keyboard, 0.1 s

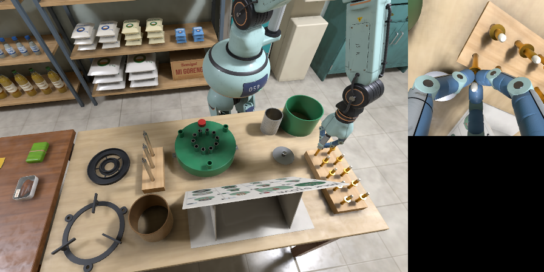R 442 657 457, 0 100 0, 15 0 -99, 4, tips 0 -11 146, 7 4 146, -11 6 146. Base. Camera 766, -1 80 61, 100 1 0

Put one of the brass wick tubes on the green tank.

> a8 r12 x4
